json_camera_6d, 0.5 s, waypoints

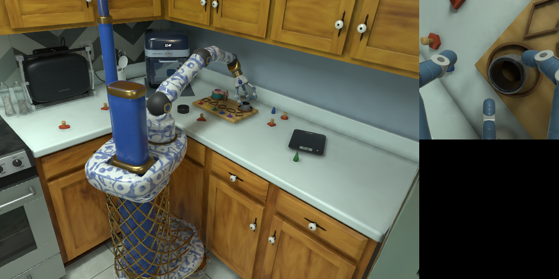R 230 -242 1850, 41 90 16, -72 21 66, 86, tips 0 -51 147, 44 26 147, -44 26 147. Base. Camera 795, 4 -87 -50
{"arm": {"position": [0.230, -0.242, 1.850], "rotation": [-0.558, 0.383, -0.736, -0.722, 0.213, 0.658], "gripper": 0.086, "thumb": [0.000, -0.051, 0.147], "index": [0.044, 0.026, 0.147], "middle": [-0.044, 0.026, 0.147]}, "base": [0.000, 0.000, 0.000]}

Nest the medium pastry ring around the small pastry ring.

{"arm": {"position": [0.237, -0.283, 1.888], "rotation": [-0.292, 0.479, -0.827, -0.832, 0.300, 0.467], "gripper": 0.087, "thumb": [0.000, -0.052, 0.147], "index": [0.044, 0.026, 0.147], "middle": [-0.044, 0.026, 0.147]}, "base": [0.000, 0.000, 0.001]}
